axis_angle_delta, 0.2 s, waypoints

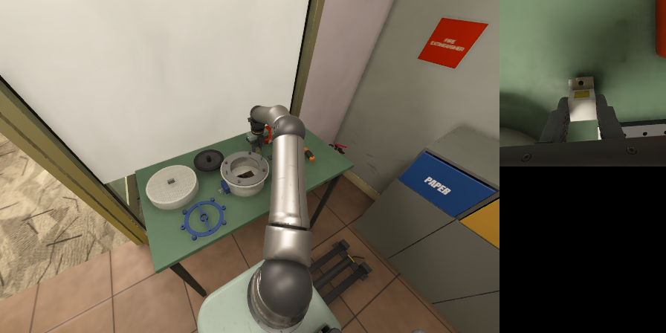R 649 -314 39, 0 0 -100, -1 -100 0, 29. Base. Camera 2 109 723, 59 -34 -73, -50 -86 0

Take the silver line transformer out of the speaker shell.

position: 0.0 0.1 -1.0; rotation: -0.42 -0.91 0.02 0.1; gripper: 0.0
